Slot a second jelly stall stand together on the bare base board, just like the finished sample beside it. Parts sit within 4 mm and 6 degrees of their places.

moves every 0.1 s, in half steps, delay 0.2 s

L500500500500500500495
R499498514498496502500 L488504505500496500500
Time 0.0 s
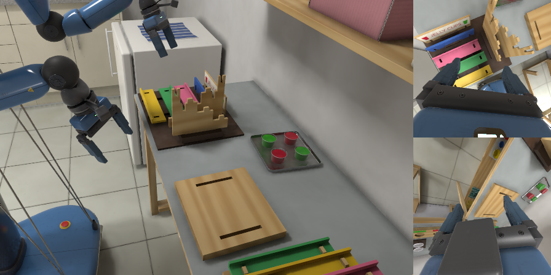C537 R449637418539592508549472583094e348599403 L474617533542589484473495404094e379594521

R502494536496492502492 L471512513502488498484
R502492560494486505500 L450522523502480498500
R502490582491480509493 L431530533504474498464
R504486596489476509500 L421534538504470496500
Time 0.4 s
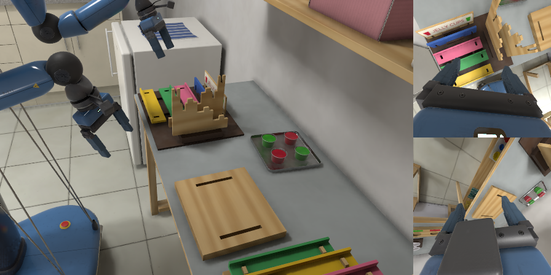C537 R449636425536593508544476586086e352599402 L468620536544589489482496402080e372597520

R504486600491474509491 L417536539504470496475
R504488600491476511500 L417536539504470496500
R504488598491476511488 L419536536503468494489
R504486600493474511500 L419536536503468494500
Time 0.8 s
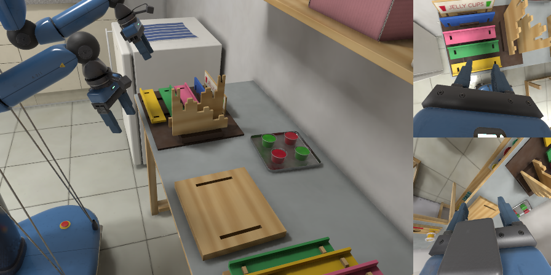C537 R450633447528596505529486595070e367600406 L450627544548588502505499400041e352600514

R504486600493474511487 L419534536501470492500
R504486600493474511500 L431530533501474492500
R504486598493474511494 L446524526501480494500
R504488598495476511500 L467514515502488498500
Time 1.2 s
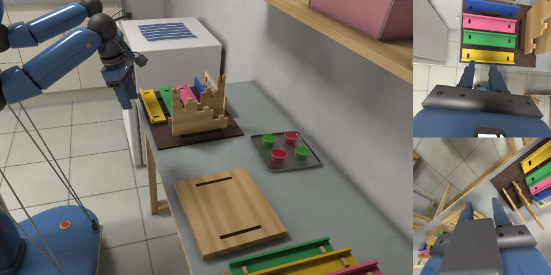C537 R450630470519598504510494599045e381598418 L433635552551585514527499404033e334599504

R504488600495474511496 L488506505502496500497
R506486600495474513500
R506486600497474512497
R504486598497474510500 L500500500
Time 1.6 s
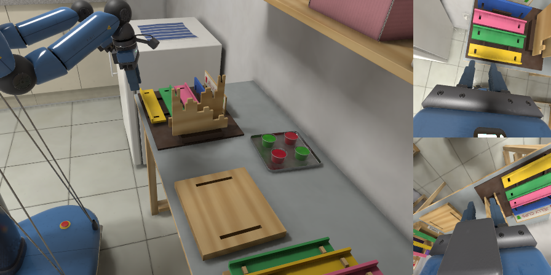C537 R451628492510599502490499600036e393591435 L428637554552584518532500405033e331598502

R502486596497476510500
R502486582499478508500
R503490564499484506500
R502494538500490504500
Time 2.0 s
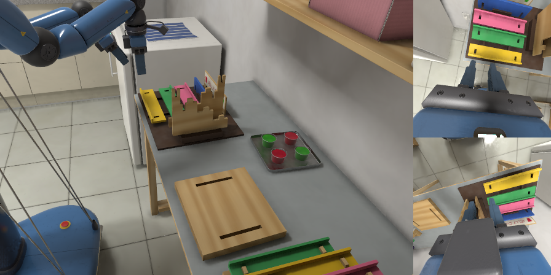C537 R452625513502600500472501596033e402580451 L428637554552584518532500405030e331598502

R501496514
hold
hold
hold
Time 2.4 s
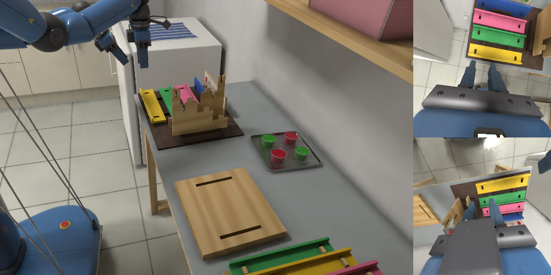C537 R452624518500600500467500595033e403576455 L428637554552584518532500405030e331598502

B502499500
B506498500
B511497500
B517495500
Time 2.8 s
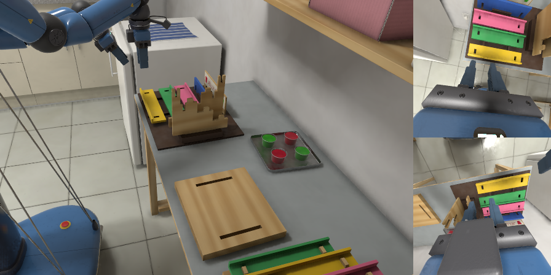C537 R452624518501600500468500595033e405576454 L429637554552584518532500405030e332598501

B522493500
B526491500
B530490500
B533489500
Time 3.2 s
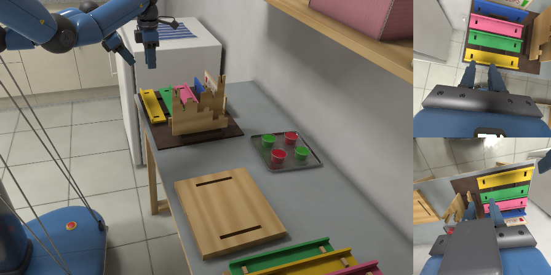C537 R462624516500600500468500595033e414576453 L439637552552584518532500405030e341598500

B534489500
B535489500
B536489500
B535488500
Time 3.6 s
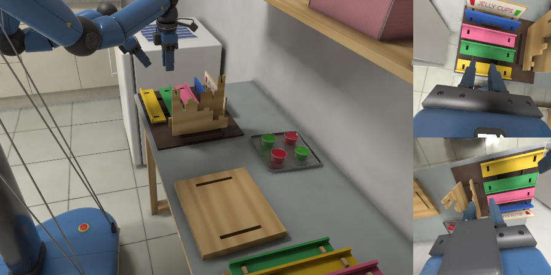C537 R478624514500600500468500595033e430576451 L455637550552584518532500405030e357598498

B534489499
B532490499
B528491500
B524492500
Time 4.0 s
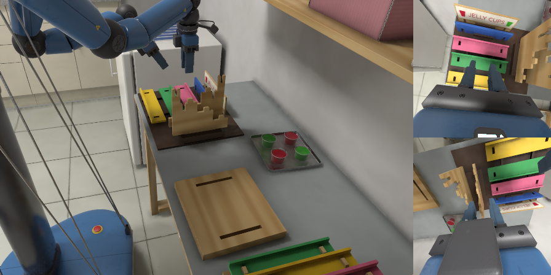C537 R495624511500600500468500595033e446576449 L471637548551584518532500405030e374598496

B520493500
B515495500
B510497500
hold
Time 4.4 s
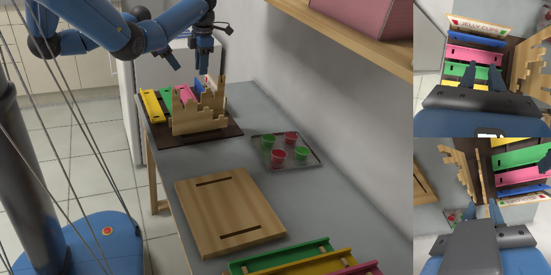C537 R505624510500600500468500595033e456576447 L481637546551584518532500405030e383598494

hold
hold
hold
hold
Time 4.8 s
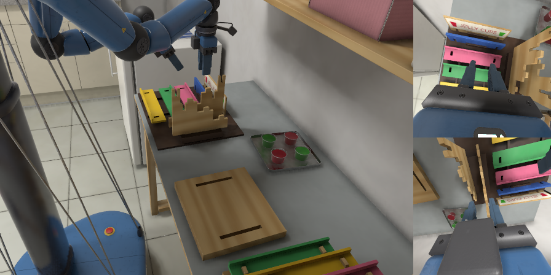C537 R505624510500600500468500595033e457576447 L482637546552584518532500405030e384598494

hold
R505516489
R504530479
R503544472
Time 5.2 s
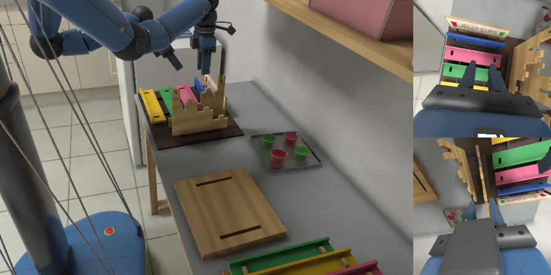C537 R505625509500600500468500595033e456577446 L482637546552584517532500405030e384598494

R504554465
R504556463
R505554467
R506548475
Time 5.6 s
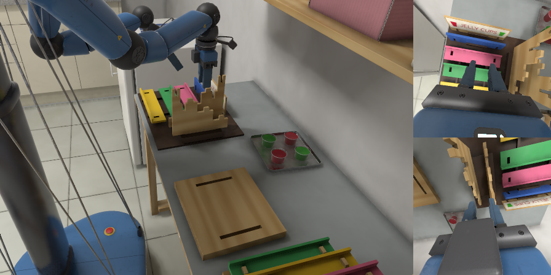C537 R506636502500600500468500595033e455581441 L482637546552584517532500405030e384598494

R504538483
R501526490
R499516494
R500508498
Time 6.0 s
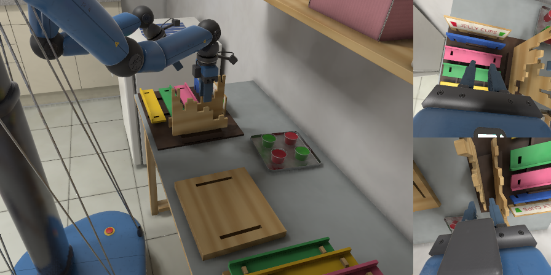C537 R507645498500600500468500595033e454583438 L482637546552584518532500405030e384598494

hold
hold
R500498500
hold
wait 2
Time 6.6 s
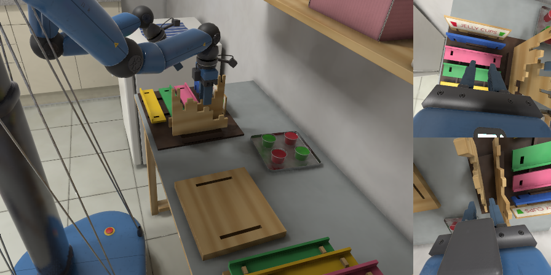C537 R507646498500600500468500595033e454583438 L482637546552584518532500405030e384598494

hold
R498498500
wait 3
R500512500
R498526500
R498538500
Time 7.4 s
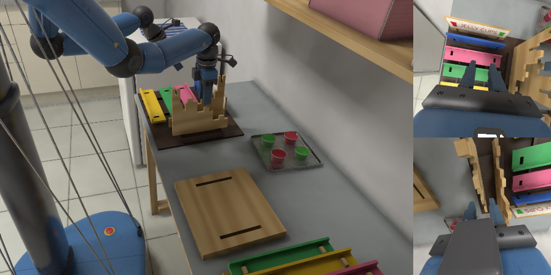C537 R507648498500600500468500595033e454583438 L482637546552584518532500405030e384598494

R500542502
R500542502
R500538500
R500528500
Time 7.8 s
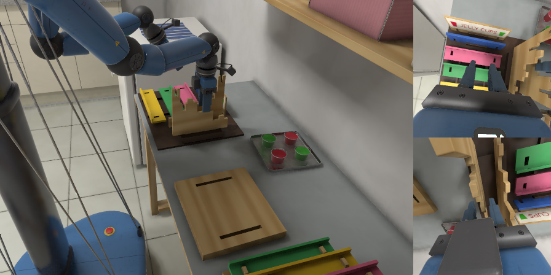C537 R507656498500600500468500595033e455582439 L482637546552584518532500405030e384598494

R500520500
hold
hold
hold
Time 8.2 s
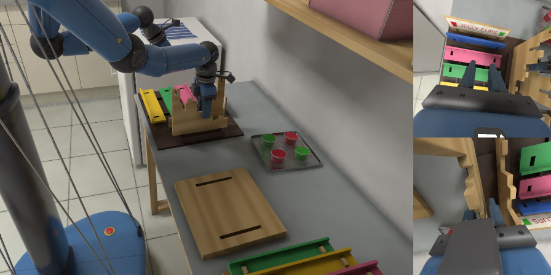C537 R507661498500600500468500595033e456581440 L482637546552584518532500405030e384598494

R498500498500500500468
hold
R500500500
hold
